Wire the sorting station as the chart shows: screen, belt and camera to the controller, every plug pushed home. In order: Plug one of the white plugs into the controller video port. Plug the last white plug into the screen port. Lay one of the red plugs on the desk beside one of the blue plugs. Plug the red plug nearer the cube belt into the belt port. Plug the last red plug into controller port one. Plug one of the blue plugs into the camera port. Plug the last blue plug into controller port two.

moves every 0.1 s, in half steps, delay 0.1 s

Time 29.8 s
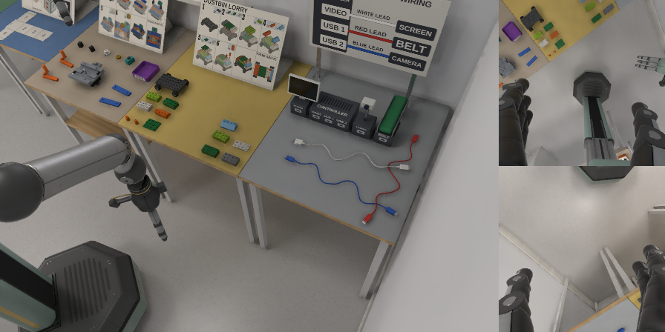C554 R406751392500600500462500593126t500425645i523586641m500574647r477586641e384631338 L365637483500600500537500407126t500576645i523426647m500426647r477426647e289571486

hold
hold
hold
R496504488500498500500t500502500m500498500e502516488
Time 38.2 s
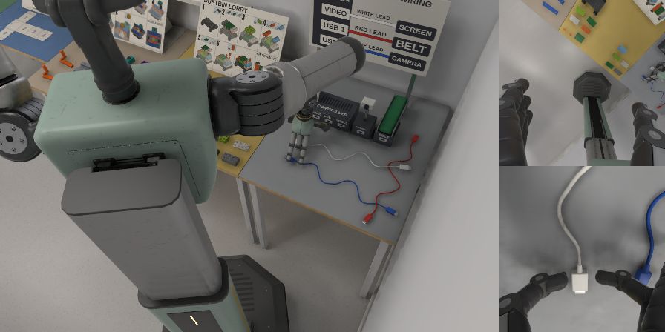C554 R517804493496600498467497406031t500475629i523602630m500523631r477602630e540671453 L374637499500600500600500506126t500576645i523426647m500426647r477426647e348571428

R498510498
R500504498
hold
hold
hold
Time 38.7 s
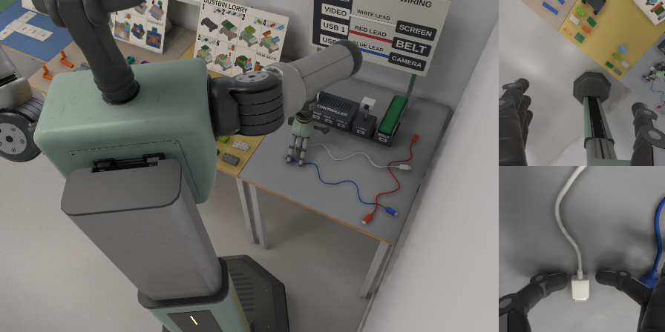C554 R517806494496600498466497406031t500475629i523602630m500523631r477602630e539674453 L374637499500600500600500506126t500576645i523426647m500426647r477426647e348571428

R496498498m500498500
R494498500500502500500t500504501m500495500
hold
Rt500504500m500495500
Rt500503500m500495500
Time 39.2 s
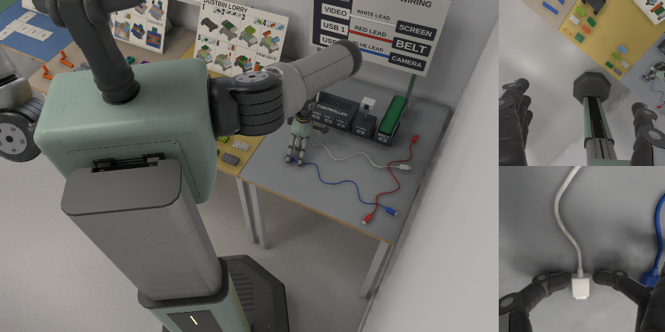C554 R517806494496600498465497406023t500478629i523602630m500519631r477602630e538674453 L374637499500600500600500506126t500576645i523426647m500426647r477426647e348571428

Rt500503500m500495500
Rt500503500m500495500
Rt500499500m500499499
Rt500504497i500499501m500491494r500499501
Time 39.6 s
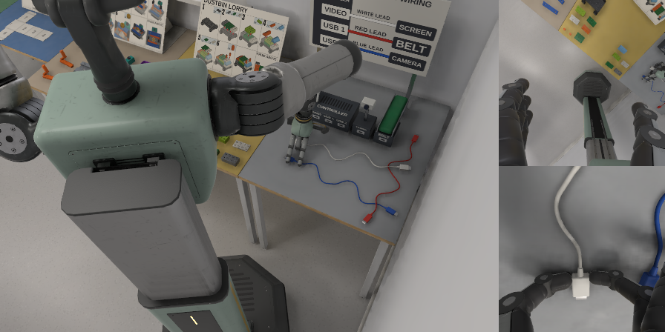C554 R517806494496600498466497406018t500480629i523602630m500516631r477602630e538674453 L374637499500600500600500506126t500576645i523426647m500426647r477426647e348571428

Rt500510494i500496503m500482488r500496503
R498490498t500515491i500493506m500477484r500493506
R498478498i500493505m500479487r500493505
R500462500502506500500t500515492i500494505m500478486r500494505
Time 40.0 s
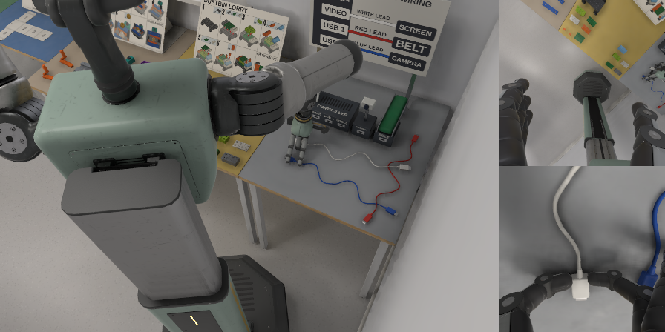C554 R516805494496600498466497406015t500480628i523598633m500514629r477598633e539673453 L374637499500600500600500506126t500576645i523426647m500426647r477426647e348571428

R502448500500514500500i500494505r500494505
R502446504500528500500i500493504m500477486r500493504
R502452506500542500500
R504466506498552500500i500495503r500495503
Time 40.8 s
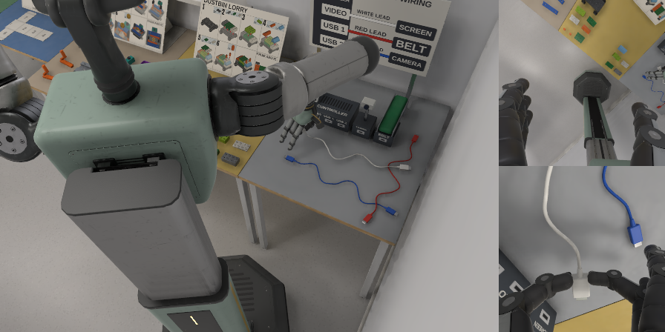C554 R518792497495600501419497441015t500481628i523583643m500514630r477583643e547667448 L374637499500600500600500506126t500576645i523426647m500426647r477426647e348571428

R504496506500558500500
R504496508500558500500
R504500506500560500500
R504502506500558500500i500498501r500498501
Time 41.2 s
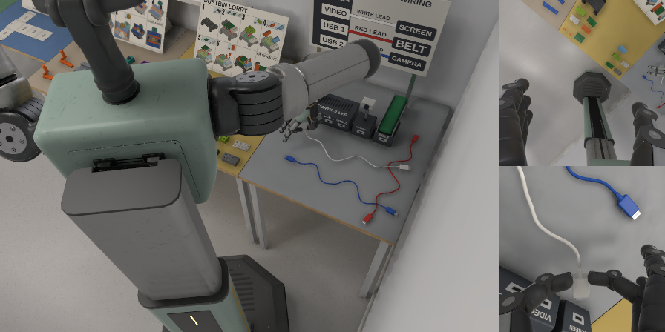C554 R519791498496600503402496482015t500481628i523580644m500514630r477580644e548669447 L374637499500600500600500506126t500576645i523426647m500426647r477426647e348571428

R504504510500560500500
R506510512500558500500
R510516518502556500500
R517524530502544500500
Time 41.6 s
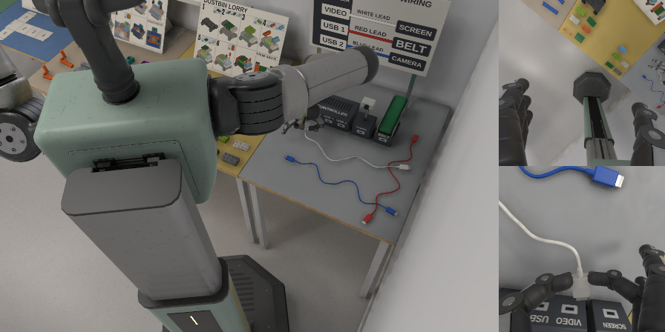C554 R521794501497600504404496527015t500481628i523579645m500514630r477579645e547672446 L374637499500600500600500506126t500576645i523426647m500426647r477426647e348571428

R521528537500528500500
R517520532500512500500
R513512520
R506504508502500500500
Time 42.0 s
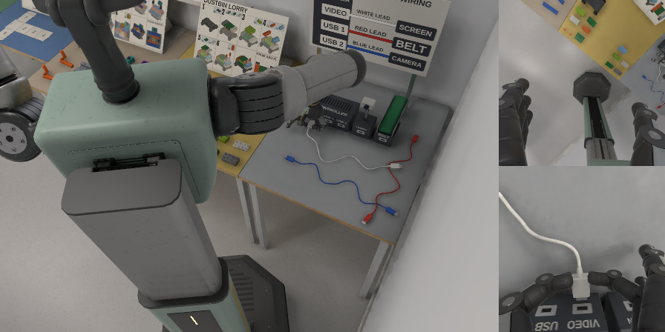C554 R525799508497600505410495544015t500481628i523579645m500514630r477578645e541678449 L374637499500600500600500506126t500576645i523426647m500426647r477426647e348571428

R500498500
hold
hold
R500500506498504500500
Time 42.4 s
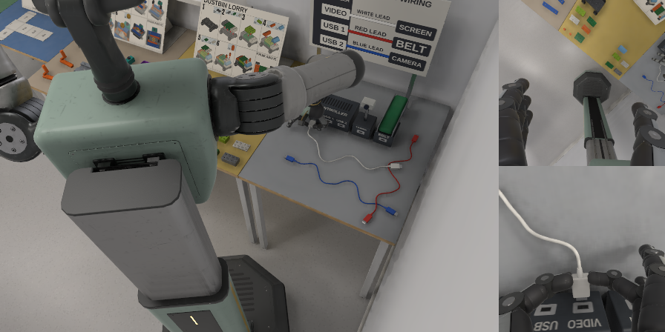C554 R526799509497600506411495544015t500481628i523579645m500514630r477578645e540678449 L374637499500600500600500506126t500576645i523426647m500426647r477426647e348571427

R500500512496506500500
R502498514
R504498510
R504498506
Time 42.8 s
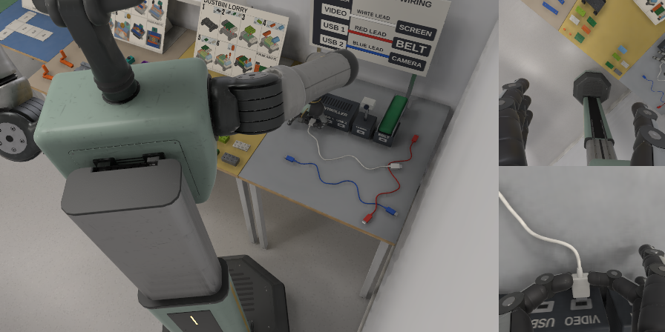C554 R526800512497600504412496547015t500481628i523578645m500514630r477578645e537679452 L374637499500600500600500506126t500576645i523426647m500426647r477426647e348571428

R504496506
R504496506
R502498506
R502498506500498500500
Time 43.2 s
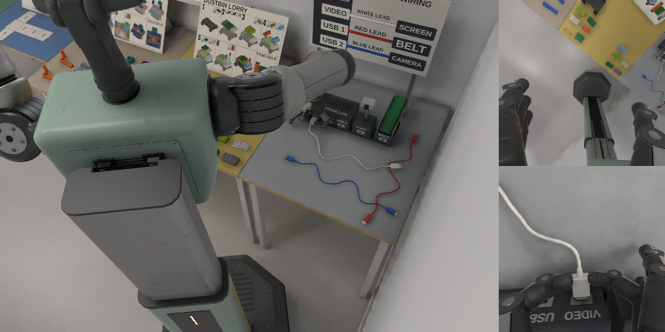C554 R528800514497600504412496547015t500481628i523578645m500514630r477578645e535680453 L374637499500600500600500506126t500576645i523426647m500426647r477426647e348571427

R502496506500496498500
R504496510502494498500
R504496514504494498500
R504494516506494498500
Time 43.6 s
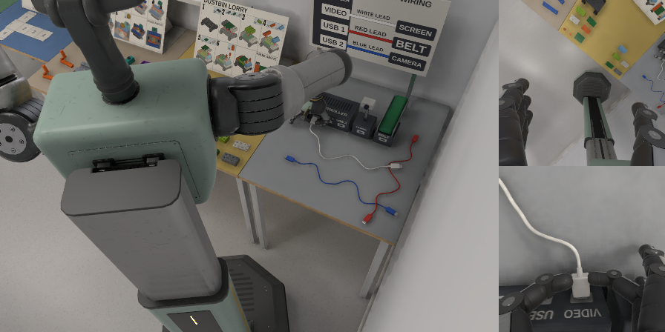C554 R528800514498600503410496544015t500481628i523578645m500514630r477578645e533680454 L374637499500600500600500506126t500576645i523426647m500426647r477426647e348571428

R504494518506494498500
R505494520506496498500
R504494518
R504492518506500498500
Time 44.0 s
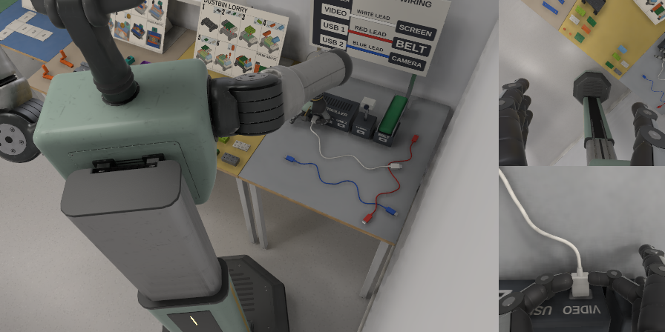C554 R529800515499600506409497541015t500481628i523578645m500514630r477578645e533680454 L374637499500600500600500506126t500576645i523426647m500426647r477426647e348571428

hold
R500494510500500502500
R496494502496500504500
R492494496496498504500
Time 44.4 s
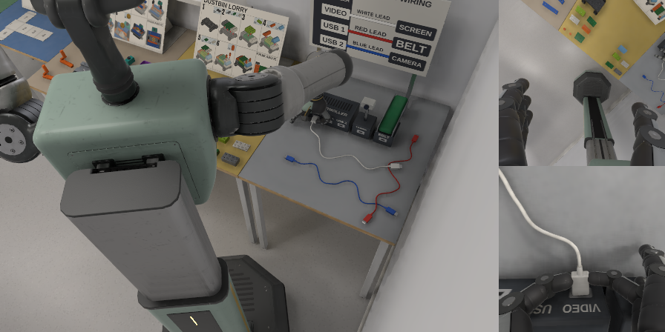C554 R529800516498600506409496542015t500481628i523578645m500514630r477578645e533680454 L374637499500600500600500506126t500576645i523426647m500426647r477426647e348571428

R490496492496498502500
R490496492
hold
R492496496
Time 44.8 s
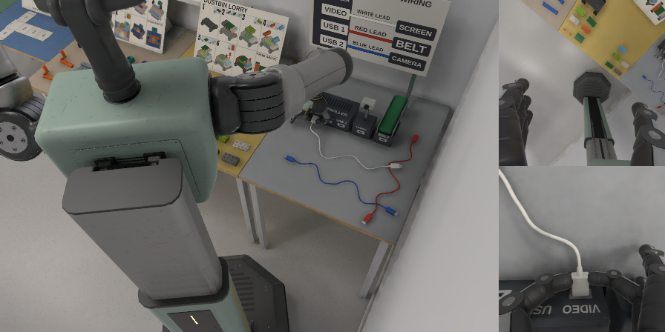C554 R529800516498600504409496541015t500481628i523578645m500514630r477578645e534680454 L374637500500600500600500506126t500576645i523426647m500426647r477426647e348571428

R494496500
hold
hold
hold
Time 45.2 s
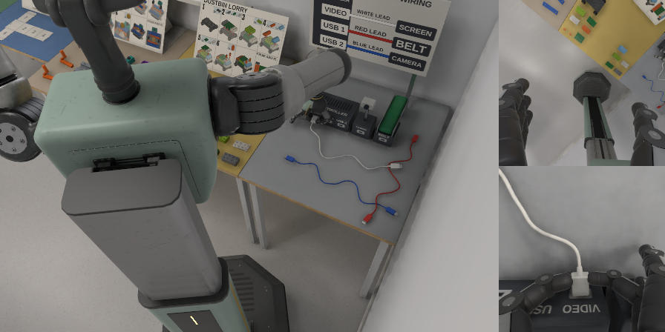C554 R529800515498600504409496541015t500481629i523578645m500514630r477578645e533680454 L374637499500600500600500506126t500576645i523426647m500426647r477426647e348571427

R496496500t500508496m500487493
Rt500501500m500499500
R496494502t500499500m500500501
R496494500m500501500
R496492498t500499499e498492504
R496490496t500499499m500501499
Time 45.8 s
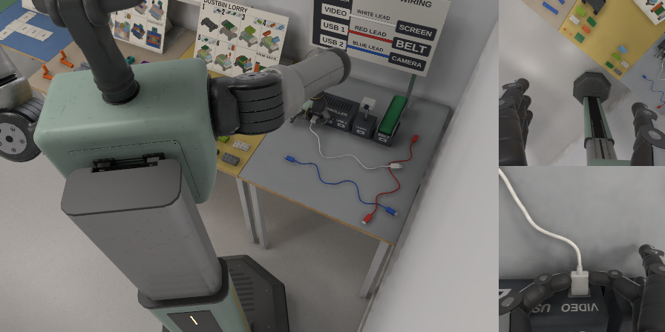C554 R529800516497600504409496541018t500479629i523578645m500515632r477578645e533680455 L374637499500600500600500506126t500576645i523426647m500426647r477426647e348571427

R494486490t500495499i500502499m500505499r500502499
R489484480500502500500t500493500i500512493m500509499r500513493
R481476464500508500500t500494500i500517490m500508500r500517490
R475470449500514500500t500498500i500518488m500505500r500517489
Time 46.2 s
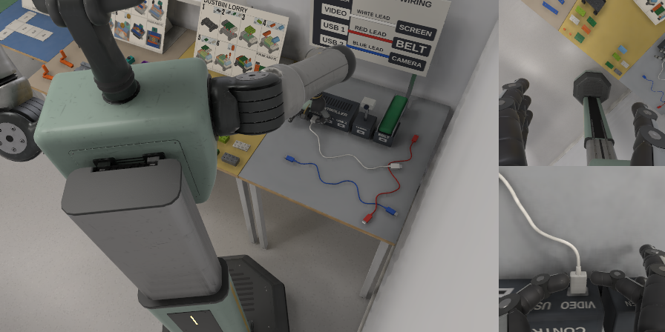C554 R527797514497600504409496541026t500475628i523581644m500519630r477581644e536677453 L374637499500600500600500506126t500576645i523426647m500426647r477426647e348571427

R478468425500524500500t500501500i500513491r500513490
R488468404500534500500i500509493r500509493
R513478396500540500500t500502501e564476432
R535488395500544500500r500503497e558474430
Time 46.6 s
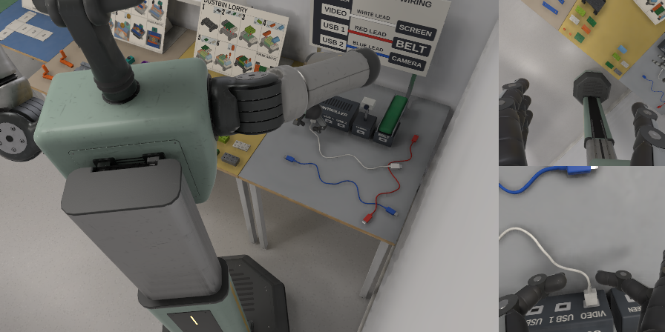C554 R524791499499600505418496557032t500473628i523600632m500523630r477599632e550672442 L374637499500600500600500506126t500576645i523426647m500426647r477426647e348571427

R551494397500546500500i500501499 L498500498
R559496400500546500500
R566496404500546500500
R570498408500548500500i500502498
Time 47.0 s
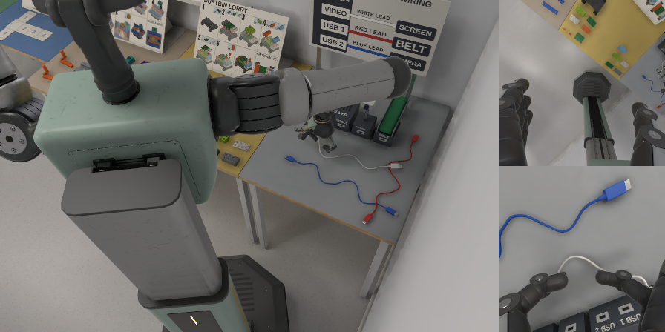C554 R534790477501600505442496581031t500475629i523601630m500524630r477602630e562666425 L374637499500600500600500506126t500576645i523426647m500426647r477426647e348571428

R576498414498550500500i500502498
R582498416498552500500
R584498424500552500500
R590498428500554500500
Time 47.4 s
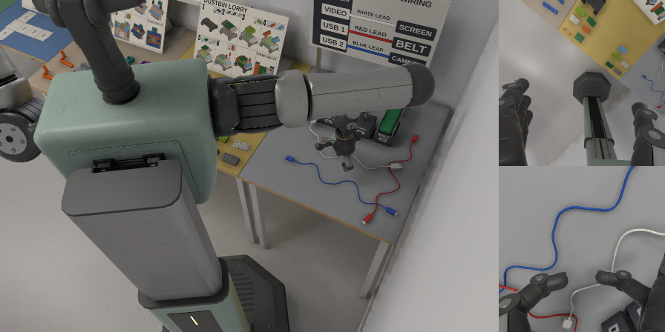C554 R551790458503600504477497597031t500475629i523601631m500524630r477602629e569659411 L374637499500600500600500506126t500576645i523426647m500426647r477426647e348571428

R596498436500558500500
R597502450500556500500
R605508473500554500500i500503497
R606516505500548500500
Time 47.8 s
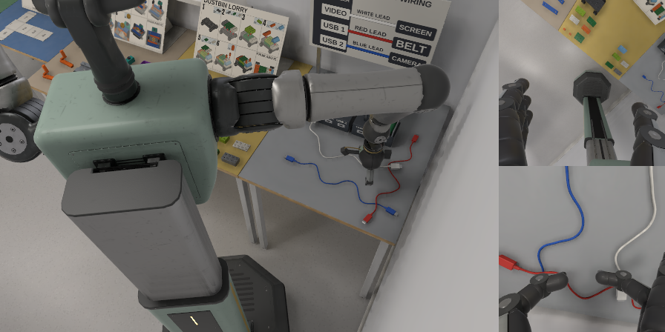C554 R572790444504600502519497598031t500475629i523601631m500524630r477602629e572653403 L374637499500600500600500506126t500576645i523426647m500426647r477426647e348571428

R593524542500536500500
R578530566500524498500e476564563
R556526569500512498500e470560567
R536518561502504498500
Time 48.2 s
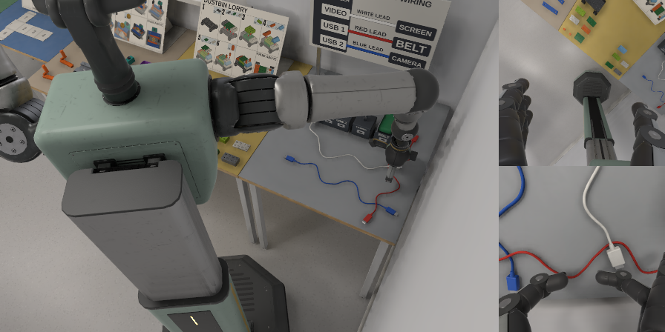C554 R593796451504600501547498588031t500475629i523601631m500524630r477602629e569662411 L374637499500600500600500506126t500576645i523426647m500426647r477426647e348572428

R521510541
R509504522500500498500
R504500510
R500500502
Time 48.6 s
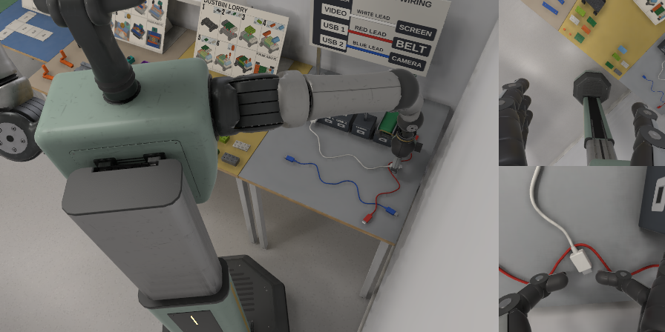C554 R599799461504600501549497587031t500475629i523601631m500524630r477602629e564670420 L374637499500600500600500506126t500576645i523426647m500426647r477426647e348571428

hold
hold
R504502494500506500500
R510508488500510500500
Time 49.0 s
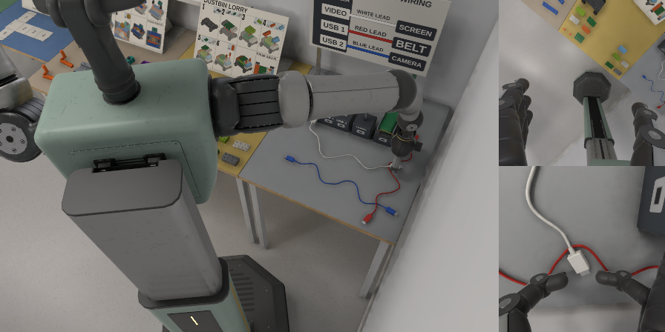C554 R599800462504600501548497587031t500475629i523601631m500524630r477602629e563671420 L374637499500600500600500506126t500576645i523426647m500426647r477426647e348571428

R508516490500510500500
R504520494500510500500
R502520496
R500516496
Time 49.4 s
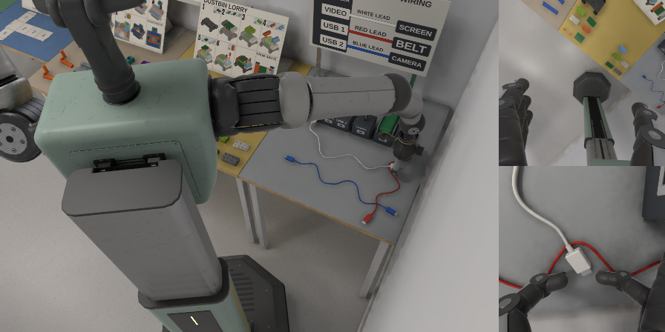C554 R601803460504600500555498583031t500475629i523601631m500524630r477602629e561675422 L374637499500600500600500506126t500576645i523426647m500426647r477426647e348571428

R498510498
R496504494
R496498488
R496496482
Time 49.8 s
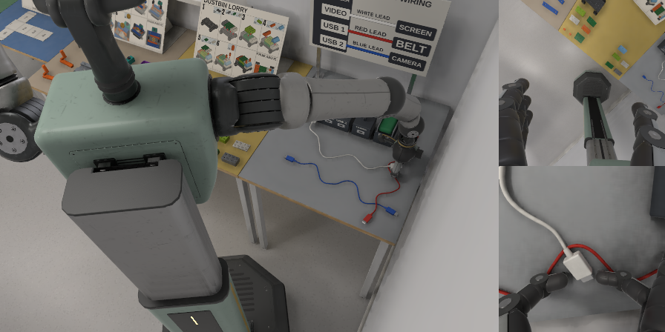C554 R601806460504600500556498583031t500475629i523601631m500524630r477602629e559678423 L374637499500600500600500506126t500576645i523426647m500426647r477426647e348571428

R493496480
R492498482
R492498486
R494496486
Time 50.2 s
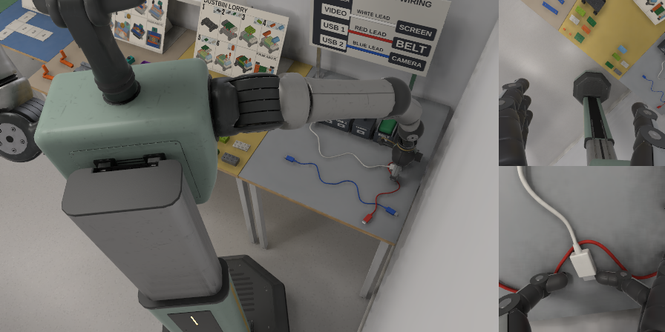C554 R600806456504600500556497583031t500475629i523601631m500524630r477602629e561676420 L374637499500600500600500506126t500576645i523426647m500426647r477426647e348571428

hold
R496498496
hold
hold
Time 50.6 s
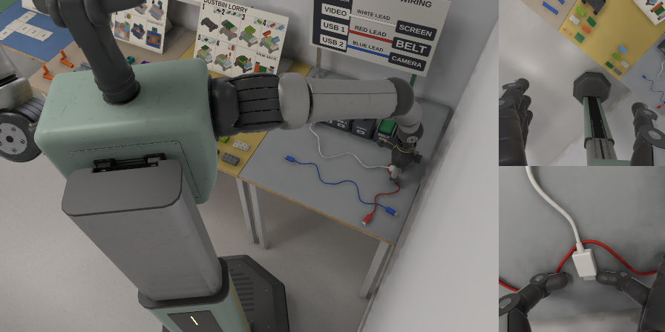C554 R599806455504600500555497583031t500475629i523601631m500524630r477602629e562675418 L374637499500600500600500506126t500576645i523426647m500426647r477426647e348571428

hold
R504498506504502502500
R506498514506504506500
R496498514506506510500t500500499
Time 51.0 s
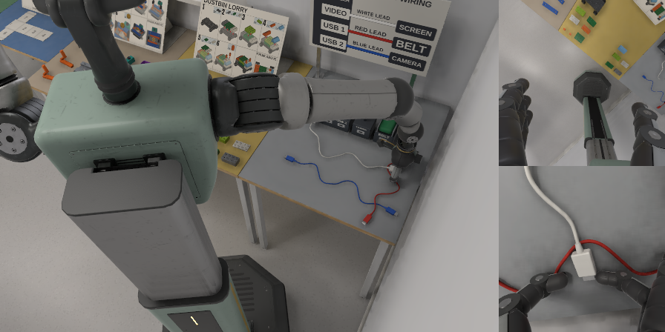C554 R600806456503600502556497583031t500475629i523601631m500524630r477602629e562676419 L374637499500600500600500506126t500576645i523426647m500426647r477426647e348571428

R482496510506504508500
R476496509504502504500
R476498507502502502500
R474498507500506500500
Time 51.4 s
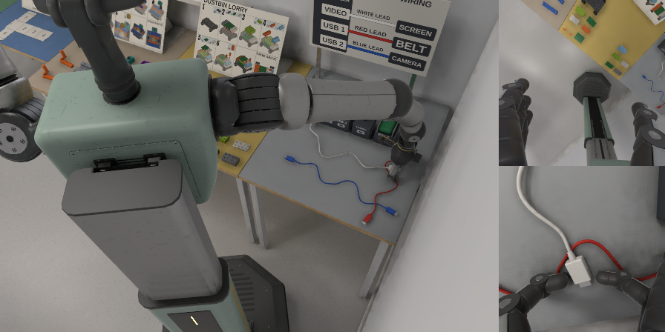C554 R597806459498600505559497581031t500475628i523601631m500524630r477602629e562676418 L374637499500600500600500506126t500576645i523426647m500426647r477426647e348571428

R476496507500510500500
R480498507500508500500t500500501
R484498502
R490498502
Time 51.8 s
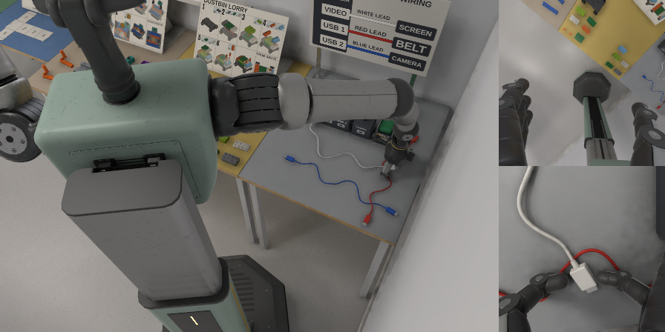C554 R593806460498600505563497578031t500475628i523601631m500524630r477602629e562675418 L374637499500600500600500506126t500576645i523426647m500426647r477426647e348571428

hold
R504500496502494500500
R510500494502490500500
R510500492500492500500
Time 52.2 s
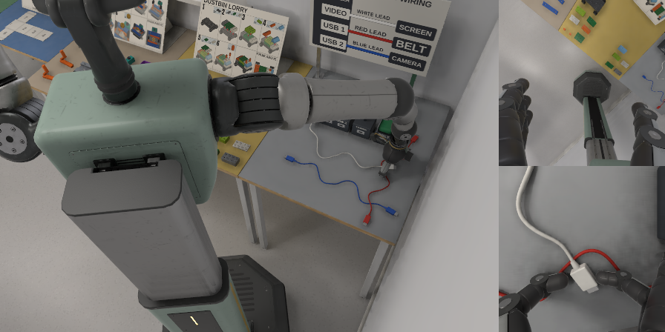C554 R592806461498600505562497579031t500475629i523601631m500524630r477602629e562675418 L374637499500600500600500506126t500576645i523426647m500426647r477426647e348571428

hold
hold
Rt500499501
Rt500501500i500502498m500498500
R498500498t500504500m500495500
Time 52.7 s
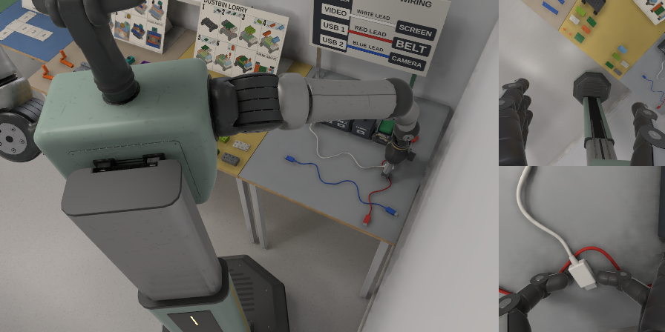C554 R593806460497600505559497581031t500475629i523601631m500524630r477602629e562675418 L374637499500600500600500506126t500576645i523426647m500426647r477426647e348571428

R496498500500502498500
Rt500504500m500495500
Rt500503500m500495500
Rt500503500m500495500
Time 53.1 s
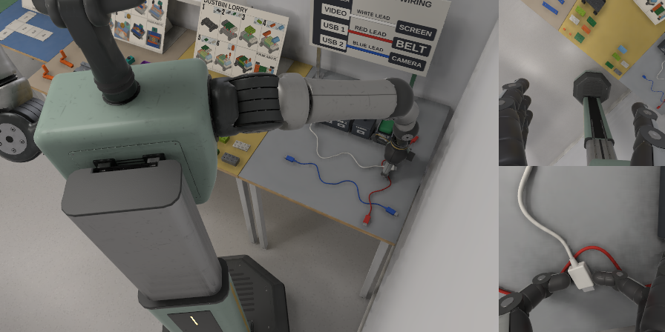C554 R593806460498600505560497580023t500478629i523600632m500519631r477602629e562675418 L374637499500600500600500506126t500576645i523426647m500426647r477426647e348571428

Rt500503500m500495500
Rt500502499i500502498m500495498r500500501
Rt500509496i500499500m500486492r500497503
Rt500514492i500497503m500478485r500494505
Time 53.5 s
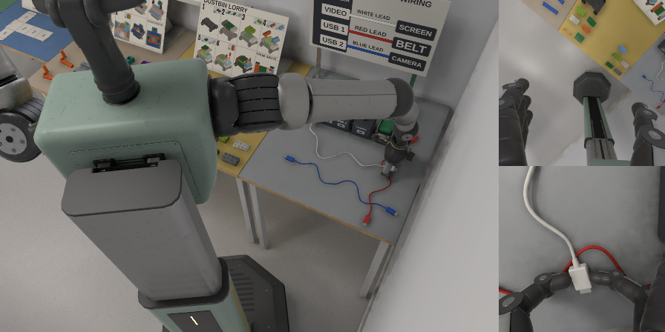C554 R593806460498600505560497580019t500479629i523600632m500516631r477602629e562675418 L374637499500600500600500506126t500576645i523426647m500426647r477426647e348571428

Rt500516491i500495504m500476484r500494505
R498492494i500495504r500494505
R496482490i500494504r500494505
R494468482500498500500t500515492r500494505
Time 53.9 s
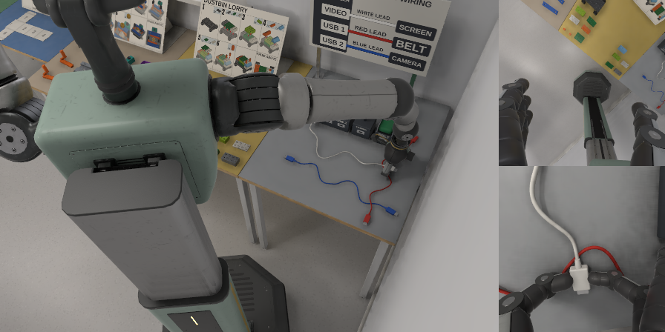C554 R593805460498600505560497580015t500481628i523594637m500514630r477597634e563673417 L374637499500600500600500506126t500576645i523426647m500426647r477426647e348571428

R487458474502494500500i500496502m500476484r500493505
R475464465502486496500i500495503r500493504
R461478461502476494500i500494504r500496503
R453492471504468492500i500493504r500495503
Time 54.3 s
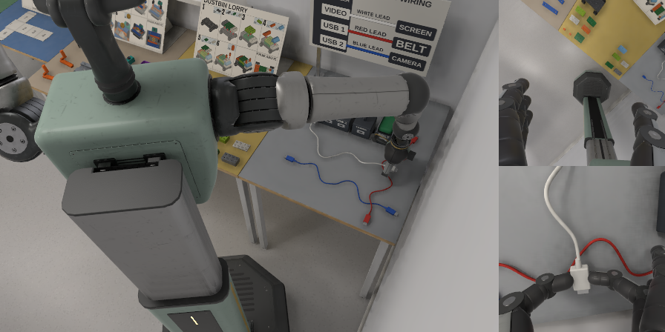C554 R590799455500600506555495583015t500481628i523589640m500514631r477590639e568665411 L374637499500600500600500506126t500576645i523426647m500426647r477426647e348571428

R456500483506466492500i500496502r500495503
R458508491506466492500r500498501
R460514493506466492500i500498501r500498501
R468522495504474494500
